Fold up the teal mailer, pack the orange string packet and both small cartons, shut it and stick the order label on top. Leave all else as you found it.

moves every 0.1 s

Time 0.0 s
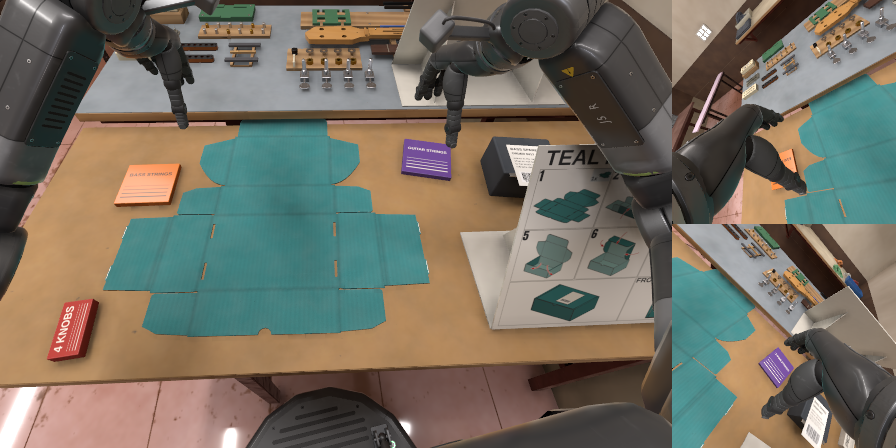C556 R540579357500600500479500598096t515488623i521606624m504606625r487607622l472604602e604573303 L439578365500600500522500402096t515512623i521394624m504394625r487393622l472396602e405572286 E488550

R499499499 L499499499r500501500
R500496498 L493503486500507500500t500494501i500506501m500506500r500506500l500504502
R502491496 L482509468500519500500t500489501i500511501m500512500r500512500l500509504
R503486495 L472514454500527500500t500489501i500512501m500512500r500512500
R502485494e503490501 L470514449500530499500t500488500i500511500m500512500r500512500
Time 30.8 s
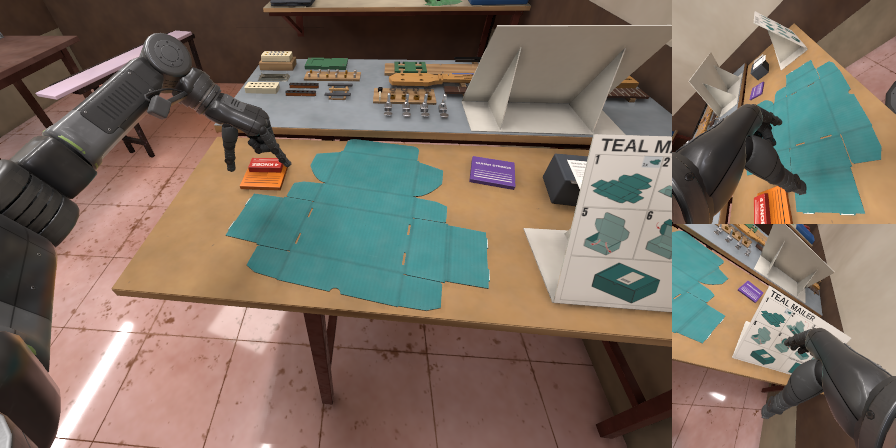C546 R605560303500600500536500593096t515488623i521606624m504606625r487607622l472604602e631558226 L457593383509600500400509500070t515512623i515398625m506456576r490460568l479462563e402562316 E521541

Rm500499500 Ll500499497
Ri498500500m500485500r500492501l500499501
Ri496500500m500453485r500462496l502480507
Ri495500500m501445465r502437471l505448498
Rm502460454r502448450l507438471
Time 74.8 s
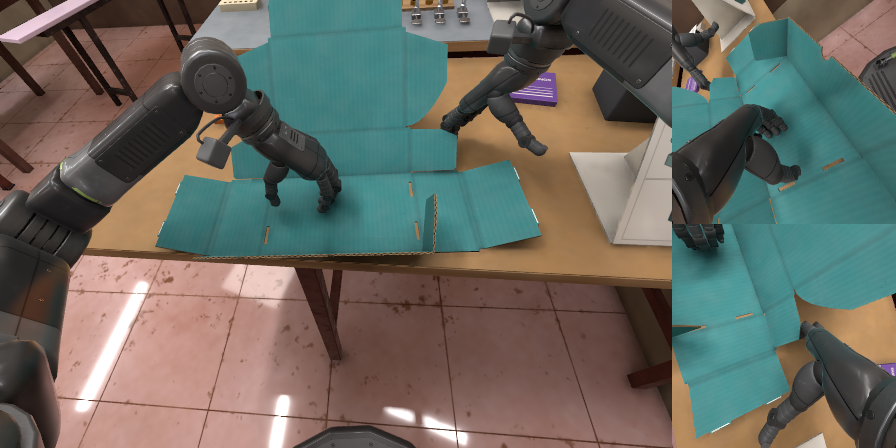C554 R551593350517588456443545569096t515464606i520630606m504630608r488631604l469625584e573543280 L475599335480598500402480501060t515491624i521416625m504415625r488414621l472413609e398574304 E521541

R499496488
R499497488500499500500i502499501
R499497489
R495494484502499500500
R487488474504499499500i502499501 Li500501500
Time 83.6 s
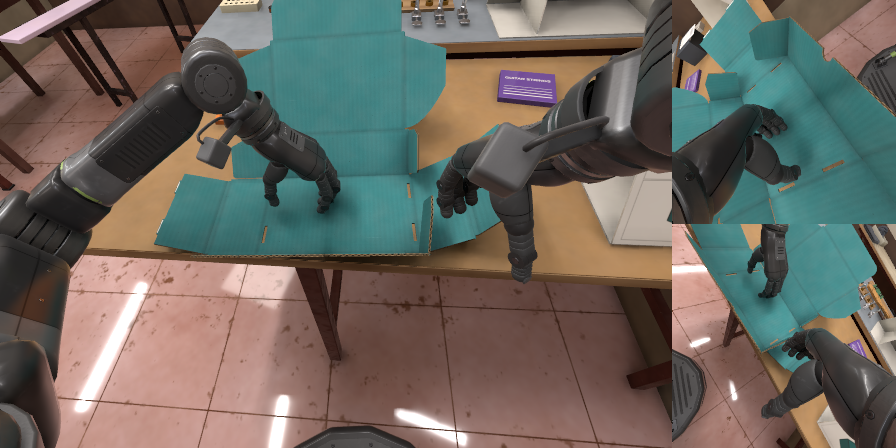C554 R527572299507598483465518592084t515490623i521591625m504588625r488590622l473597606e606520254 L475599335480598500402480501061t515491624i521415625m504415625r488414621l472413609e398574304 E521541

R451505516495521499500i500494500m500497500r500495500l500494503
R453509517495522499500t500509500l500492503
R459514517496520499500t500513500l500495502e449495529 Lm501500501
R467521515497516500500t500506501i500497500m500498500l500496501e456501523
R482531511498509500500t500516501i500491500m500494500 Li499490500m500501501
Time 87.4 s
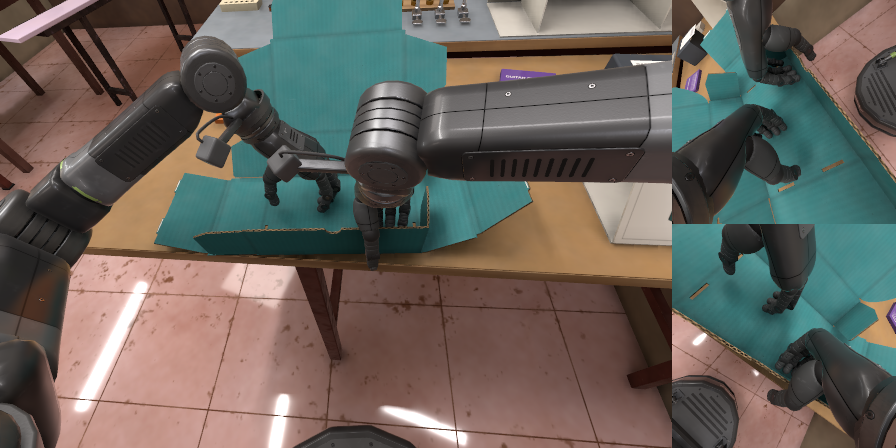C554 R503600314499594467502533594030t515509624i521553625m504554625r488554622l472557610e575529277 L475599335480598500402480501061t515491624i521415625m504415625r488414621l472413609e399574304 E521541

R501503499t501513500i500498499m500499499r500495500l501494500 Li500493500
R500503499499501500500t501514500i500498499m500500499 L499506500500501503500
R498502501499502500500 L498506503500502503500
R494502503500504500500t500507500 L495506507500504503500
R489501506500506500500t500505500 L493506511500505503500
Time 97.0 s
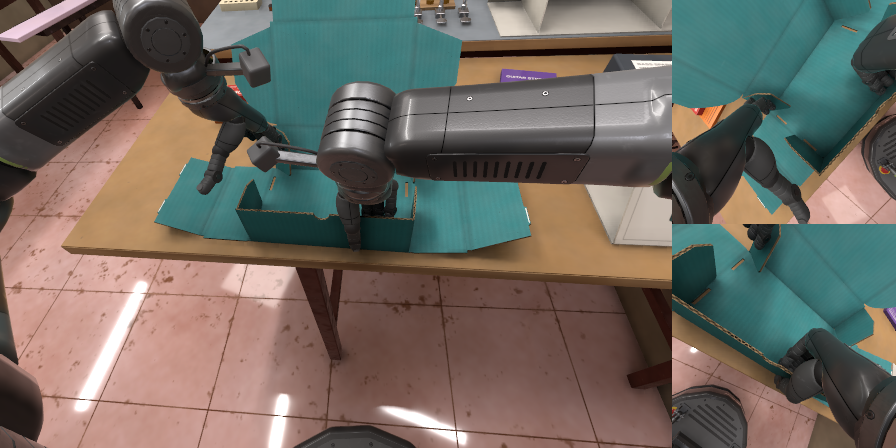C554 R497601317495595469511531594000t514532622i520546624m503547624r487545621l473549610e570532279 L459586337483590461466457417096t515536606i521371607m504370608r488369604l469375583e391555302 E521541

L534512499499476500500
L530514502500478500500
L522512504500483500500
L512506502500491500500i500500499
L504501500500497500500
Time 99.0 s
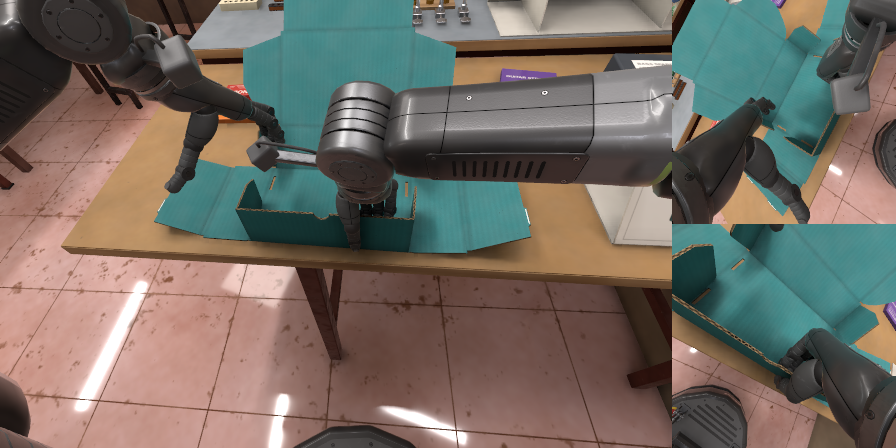C554 R497601317495595469512531594000t514532622i520545624m503546623r487545621l473549610e570532279 L457574330486597480440475424096t515536606i521370607m504370608r488369604l469375583e382552293 E521541

L484502506508520491500
L484503507508520491500
L484503507508520492500
L486502507507519492500
L491501504505512495500
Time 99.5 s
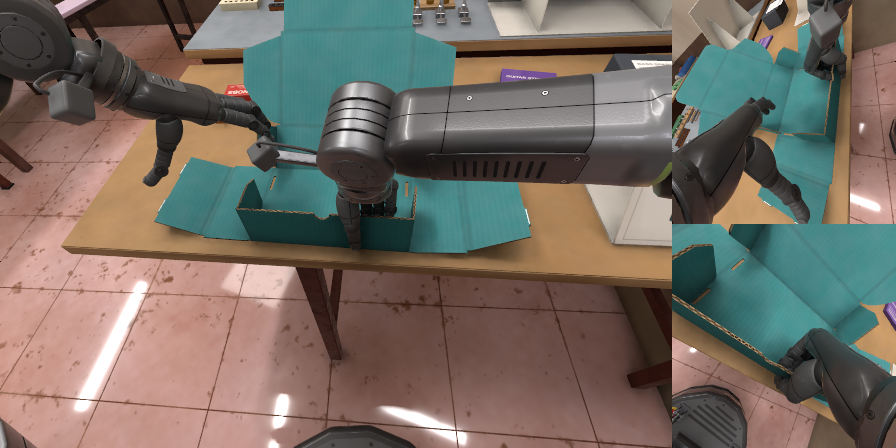C554 R497601317495595469512531594000t514532622i520545624m503546623r487545621l473549610e570532279 L449576335498600498412497452096t515536606i521370607m504370608r488369604l469375583e372550278 E521541

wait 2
L501499499500500500500
Ri498475484
hold
Lt505497503
Lt533476511i502496498m500496501r500499500
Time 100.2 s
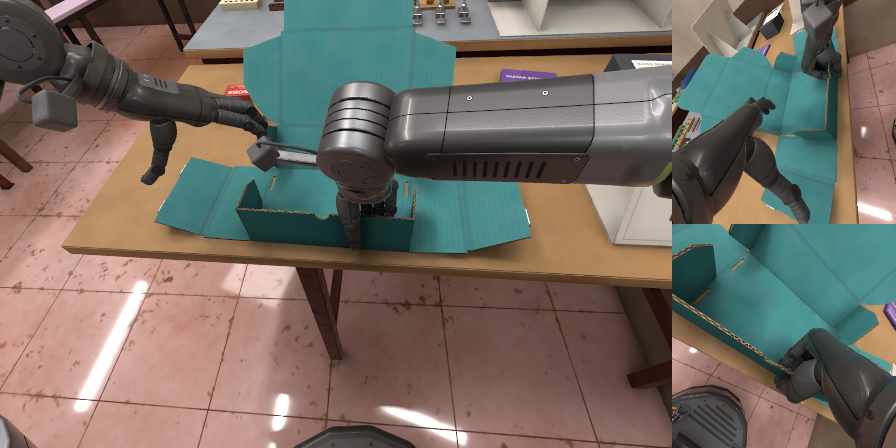C554 R497601317495595469512531594000t514532622i520545624m503546623r487545621l473549610e570532279 L448576335500600500411500455096t516536607i521370607m504370608r488369604l469375583e371549276 E521541

Lt559443505i504491494m500488500r498497500l498500500
Lt560413486i505489492m500484498r497491497l495501501
Lt527399464i503493494m500483494r496491496l493502501
Lt487414460i502496496m500491495r497492494l493501500
Lm500496497l495501500
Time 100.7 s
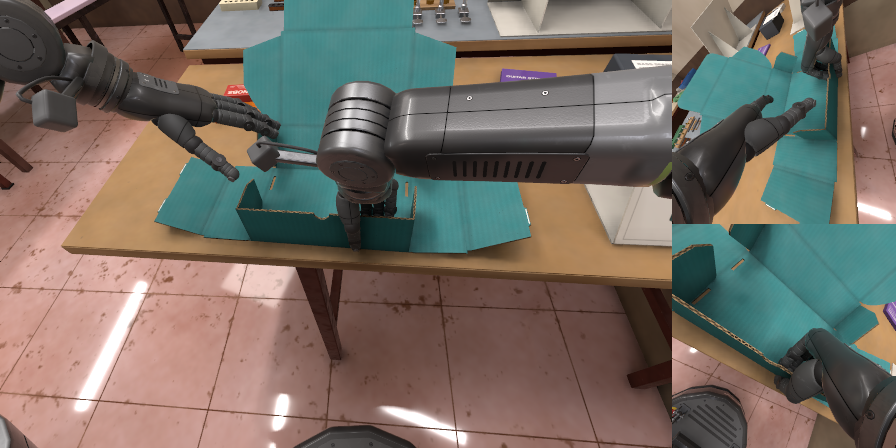C554 R497601317495595469512531594000t514532622i520545624m503546623r487545621l473549610e570532279 L448576335500600500411500455050t582418582i526358598m504347603r484358600l463378588e371549276 E521541

Lt478480494r499498498l498500500
Lt487494501i500499499
L503503503498504496500t492497501r499499500
L507510510495510490500l499499498
L510516515493515484500l499498497
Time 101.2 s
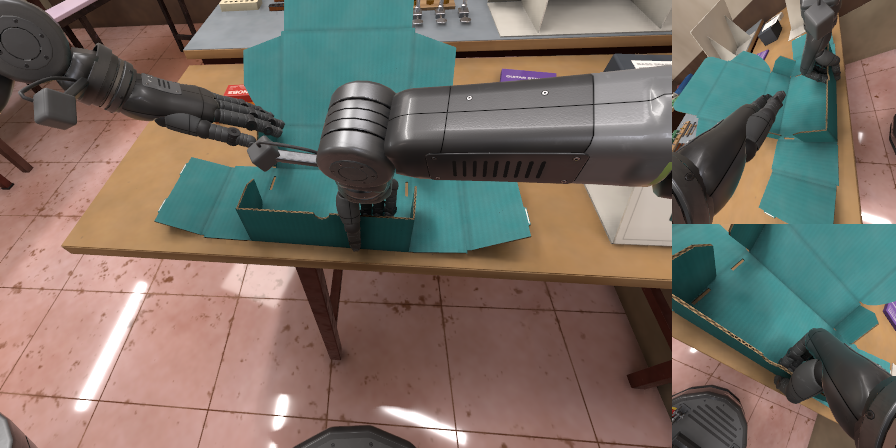C554 R497601317495595469512531594000t514532622i520545624m503546623r487545621l473549610e570532279 L449578337506600497408504461030t556396575i527356597m504346602r482355598l461379588e372550278 E521541

L511518517493517482500
L511518517493516482500
L512518517493516482500e518517526
L511519516494515484500
L510519514495513487500
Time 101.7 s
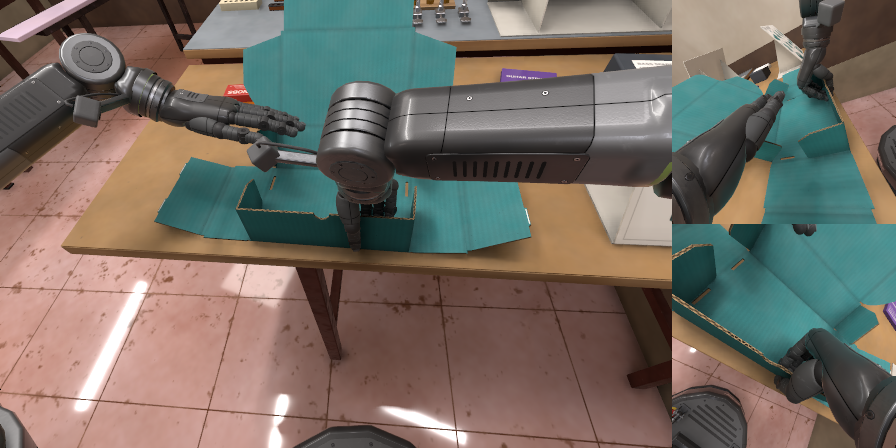C554 R497601317495595469512531594000t514532622i520545624m503546623r488545621l473549610e570532279 L456588346533592479406531486030t556396574i527356597m504346602r482355598l461379588e379558289 E521541

L507518507497509491500
L503514499499504496500
L499509492
L498505489
L498504487
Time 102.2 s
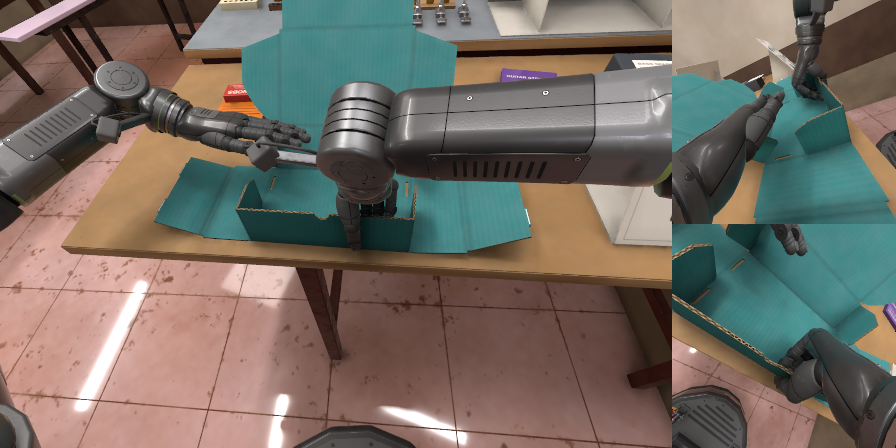C554 R497601317495595469512531594000t514532622i520545624m503546623r488545621l473549610e570532279 L457594345539588474408539493030t556396574i527356597m504346602r482355598l460379587e382562291 E521541

L499506487
L499507487500500501500
L499508487500500501500l499499497
L499509487l499499497
L499509487499500501500
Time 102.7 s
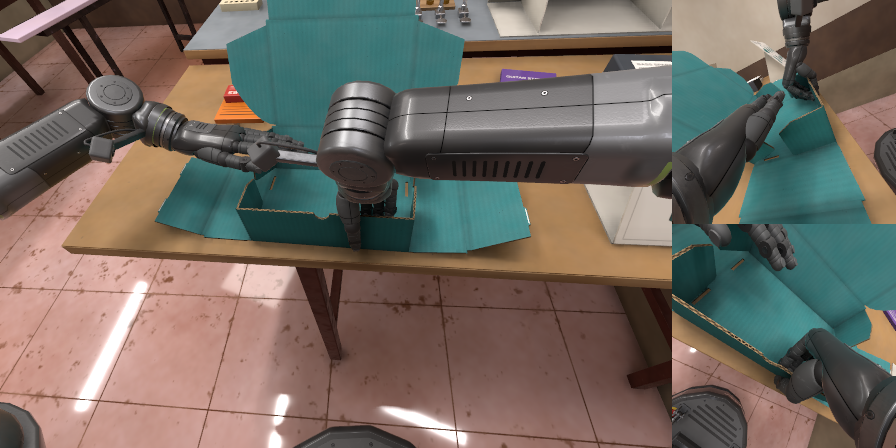C554 R497601317495595469512531594000t514532622i520545624m503546623r488545621l473549610e570532279 L456596340539589476408539494030t556396574i527356597m504346602r482355598l461377586e378560287 E521541

L499509488499500500500l498499497
L499509489501500500500l498499497
L499509491502501500500l498499496
L500509492503501500500
L500508492503500500500
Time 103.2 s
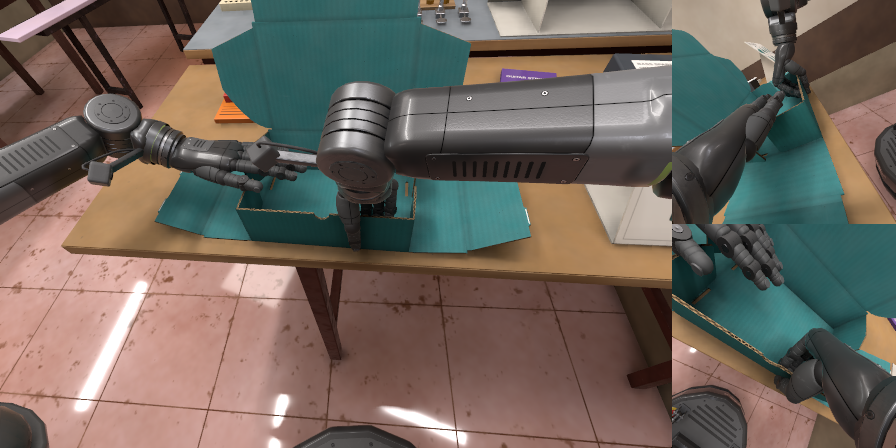C554 R497601317495595469512531594000t514532622i520545624m503546623r488545621l473549610e570532279 L456600335540590481409540496030t556396574i527356597m504346602r482355598l459377583e375558282 E521541

Rr501497499 L500508492503500500500l500499497
L500506494502500500500l500499499
hold
Ll500500501
Ll501501502
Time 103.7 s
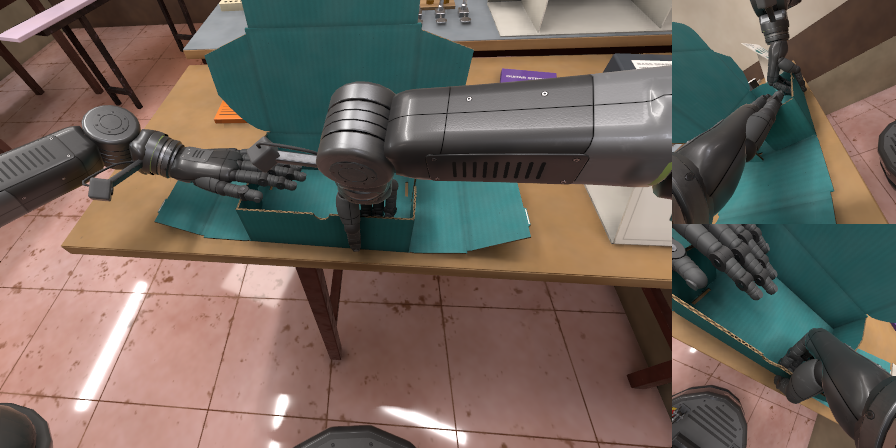C554 R497601317495595469512531594000t514532622i520545624m503546623r488545621l473549610e570532279 L455602334541590484409541497029t555395574i527356597m504346602r482355598l459375581e374557280 E521541

Lt501501501l501501502
Ll501501502
L500502496l500501502
L500502494l500501502
L500503493t502502502l500501502
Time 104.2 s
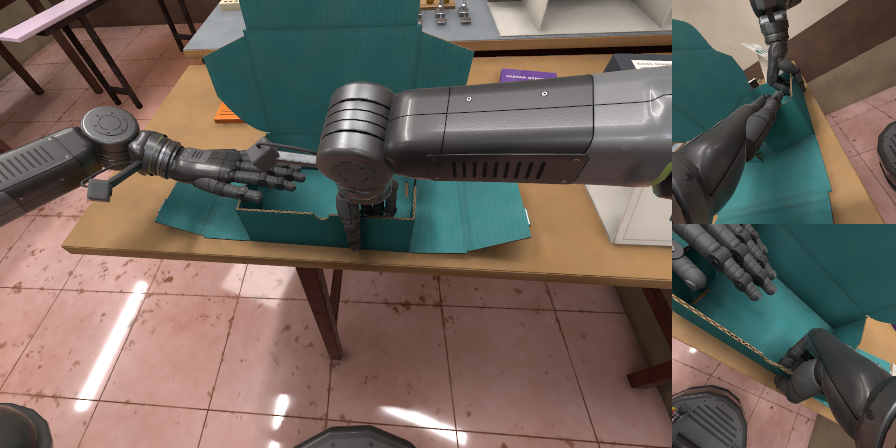C554 R497601317495595469512531594000t514532622i520545624m503546623r488545621l473549610e570532279 L455602333541590484409541497028t554395574i527356597m504346602r482355598l460376583e373557280 E521541

L500503493t503502502l499500500
L500503494l500501501
Lt505503502l500501502
hold
hold
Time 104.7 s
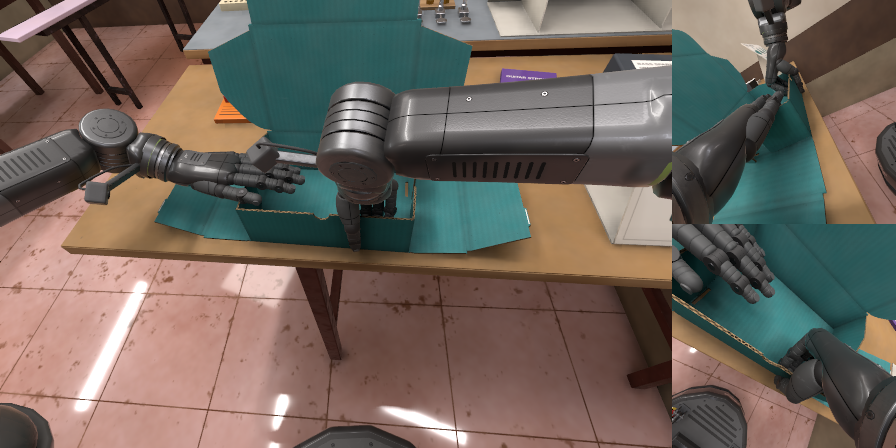C554 R497601317495595469512531594000t514532622i520545624m503546623r488545621l473549610e570532279 L455602332541590483409541497028t554395574i527356597m504346602r482355598l460377585e373556279 E521541

Lt505503502
hold
Rt501512497i499486493m501494497r500498499 Lt505503502
Rt500501500i500499500m500499500r500499500 Lt505503502
Rt500499500i500501500m500501500r500501500l500501500 Lt505503502l500500499
Rt500499500i500501500m500502500r500502500l500502500 Lt506504502
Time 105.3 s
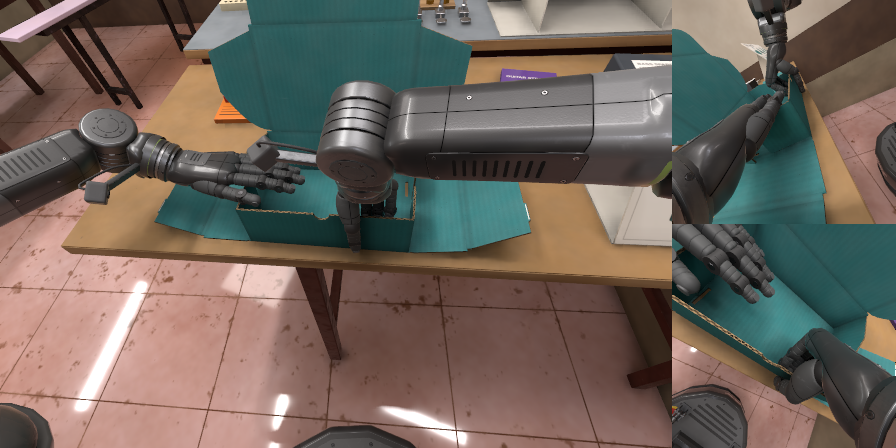C554 R497601317495595468512532594003t514529622i520548625m503548624r487547622l473549609e570532279 L455602332541590483409541496029t556396574i527356597m504346602r482355598l460378586e373556279 E521541

Rt500499499i500503500m500502499r500503500l500503500 Ll500499497
Rt500499500m500503500r500503500l500504500 Ll500500499
Rt501493501i500513500m500510500r500512500l500509500 L501503497t504503502l500501501
Rt501486502i500521500m500520501r499521500l499518500 Lt503502502
Rt502479501i500535499m501523501r500525500l499521500 Lt502502502l500501501
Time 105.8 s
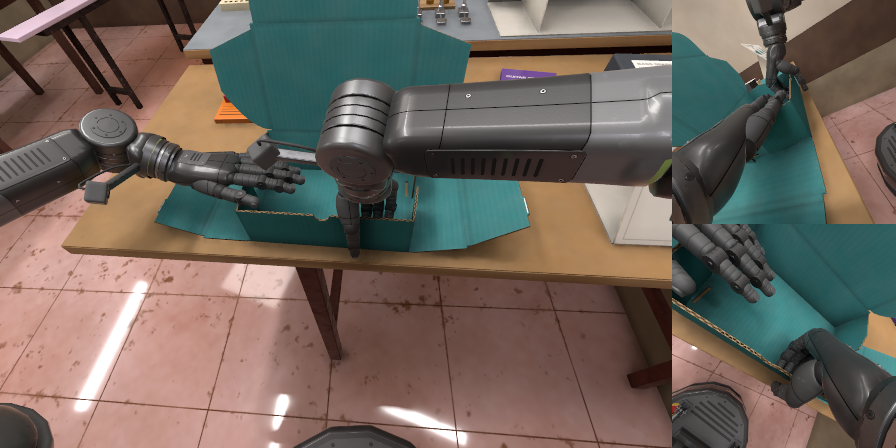C554 R497601317495594467512534593026t514518624i520558622m503560623r487563621l472564610e570532280 L455602332541590483409541497031t559397574i527356597m504346602r482355598l460378586e373556279 E521541

Rt502475500i500533499m500524502r501522500l500524500
Rt501484500i500539498m501529502r500517501 Lt502502502
Rt500497500i500533498m501527501r501514501l501509499 Lt500502502
Rt499505501i500529499m501524501r500515500l500505499 Lt499501502l500500501
Rt499507500i501523499m501520501r500513499 Lt498501503
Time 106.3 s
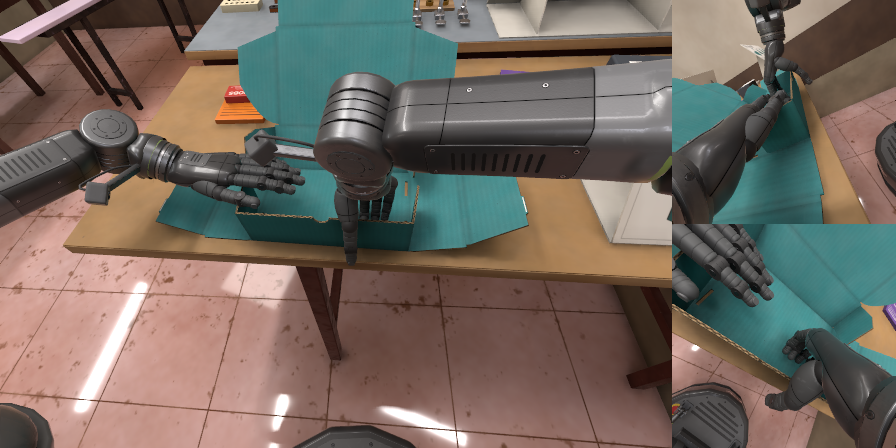C554 R497599317495595468512533594066t515503624i520585621m505584623r488585621l472586609e570532280 L455602332541590483409541497030t558397574i527356597m504346602r482355598l460378586e373556280 E521541

Rt500506500i501520500m501518501r500510499l500502500 Lt500502503l500499500
Rt500505500i501519500m500516502 Ll500499499
R502500501499500499500i501518500r500504500e501506501 Lt499501503
R501480498501501499500i502518501m499514503r500501500e504501499
R502460495503500500500m499509502r500495501
